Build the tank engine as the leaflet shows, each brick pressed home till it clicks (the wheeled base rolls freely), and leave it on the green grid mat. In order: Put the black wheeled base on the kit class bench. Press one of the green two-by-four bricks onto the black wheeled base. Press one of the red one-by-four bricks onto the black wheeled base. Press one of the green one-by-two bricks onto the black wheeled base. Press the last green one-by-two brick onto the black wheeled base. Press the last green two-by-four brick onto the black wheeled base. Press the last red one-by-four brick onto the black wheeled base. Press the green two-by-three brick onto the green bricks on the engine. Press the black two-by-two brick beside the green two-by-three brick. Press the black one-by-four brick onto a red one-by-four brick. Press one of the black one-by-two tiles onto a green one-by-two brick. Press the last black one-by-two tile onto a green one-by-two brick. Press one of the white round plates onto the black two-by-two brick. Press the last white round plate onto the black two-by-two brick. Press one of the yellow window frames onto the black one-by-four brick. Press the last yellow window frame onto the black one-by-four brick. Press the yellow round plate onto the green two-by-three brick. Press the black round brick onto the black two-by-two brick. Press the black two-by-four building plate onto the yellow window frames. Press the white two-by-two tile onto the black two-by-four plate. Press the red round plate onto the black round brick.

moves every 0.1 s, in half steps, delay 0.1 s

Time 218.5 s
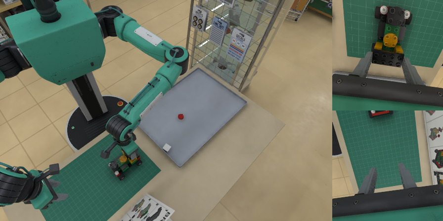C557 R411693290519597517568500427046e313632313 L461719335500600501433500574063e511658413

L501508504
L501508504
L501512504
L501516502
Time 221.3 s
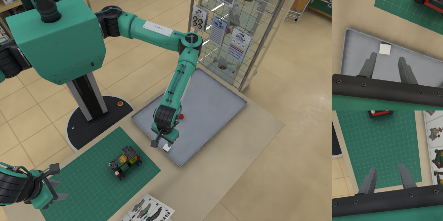C557 R411693290519597517568500426046e313633313 L501725350500600500419500559046e527660438

L506522504500498500500
L499508503
hold
hold
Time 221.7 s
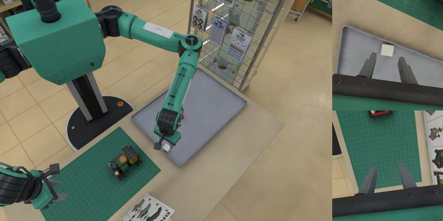C557 R411693290519597517568500427046e313633313 L502730350500600500419500558046e527663439

hold
hold
hold
L498498501
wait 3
L501514504
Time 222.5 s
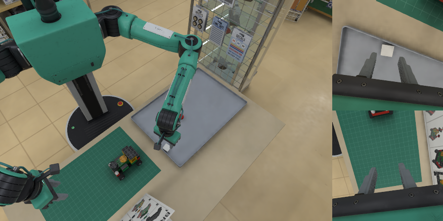C557 R411693290519597517568500427046e313633313 L502730350500600500419500558046e527663439

L501532504
L501544504e496520495
L501548502e495516491
L501536502e495516493
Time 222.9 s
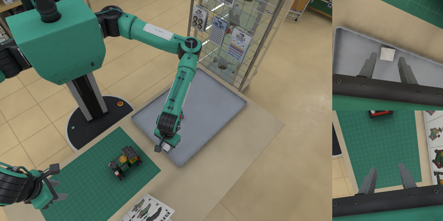C557 R411693290519597517568500427046e313633313 L503738351500600500419500558046e527666439

L499520503500498500460
L498506501500498500460
L498500501500500500460
L499498503497500499490
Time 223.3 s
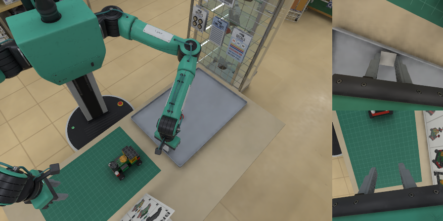C557 R411693290519597517568500427046e313633313 L503742350500600500418500557031e526668438

L499496503498500501490
L501480502500498500490
L498456501500492500500
L486424497500468500500
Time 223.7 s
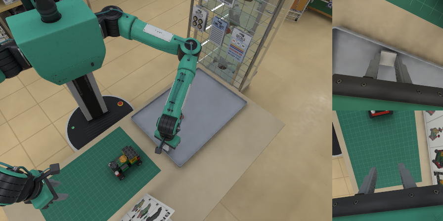C557 R411693290519597517568500427046e313633313 L503739350500600500417500556031e527667439

L471400492500444500500e496456484
L449400485500430500500e488456468
L432418479503426501500e480464454
L421440473503424501500
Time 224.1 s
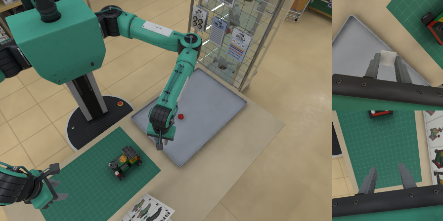C557 R411693290519597517568500427046e313633313 L494719348500600499401500516031e526659436

L413454470500424500500
L407470470500426500500
L405484471500430500500
L416498471498440501500e459496443
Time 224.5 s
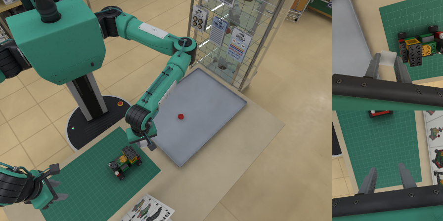C557 R411693290519597517568500427046e313633313 L475711340500600501408501460031e519654424

L430510476498454501500
L454516486498470501500
L472520494498484501500
L489518498498492501500
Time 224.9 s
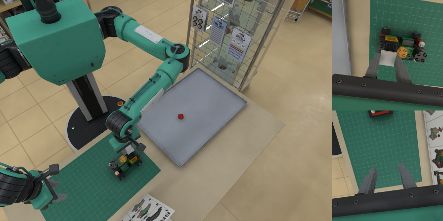C557 R411693290519597517568500427046e313633313 L462713335500600500425500434031e512654414

L498512501
hold
hold
hold
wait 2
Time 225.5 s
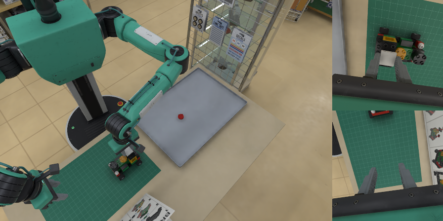C557 R411693290519597517568500427046e313633313 L461716335500600499426500433031e511656413

L501498504
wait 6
L500506504
L500510504
L501510502
L501506502
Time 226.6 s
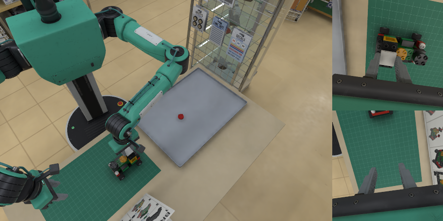C557 R411693290519597517568500427046e313633313 L461717335500600500426500433031e511657413

L501506502
L501508502
L501514502
L501516504
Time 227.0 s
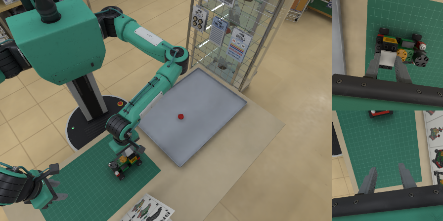C557 R411693290519597517568500427046e313633313 L461718335500600499426500433031e511658413

L501512504
hold
L501506502
L501500502
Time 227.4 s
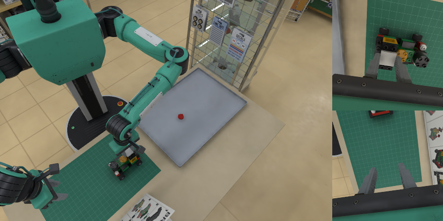C557 R411693290519597517568500427046e313633313 L461719335500600499426500433031e511658413

hold
L501500504
hold
hold
